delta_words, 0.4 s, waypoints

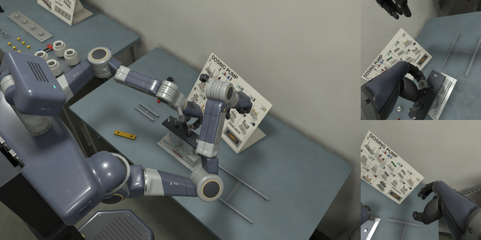R 197 892 715, 0 100 0, 79 0 62, 43, tips 15 18 125, 23 76 126, 6 76 126, -10 40 67, -21 39 59. L 38 1018 744, -11 99 -5, -94 -12 -31, 21, tips 15 -28 124, 23 -63 126, 6 -64 125, -10 -43 56, -22 -42 51. Base. Camera 2123, 0 79 61, 100 0 0

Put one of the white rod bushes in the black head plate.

R left 1 up 1 tipaway 0 open 1t500500500m500500500r500499499l499500499 L left 6 down 17 near 2 tipaway 2 tipright 6 close 15t501488497i500507498m500505498r500500500l500500500 B500500500
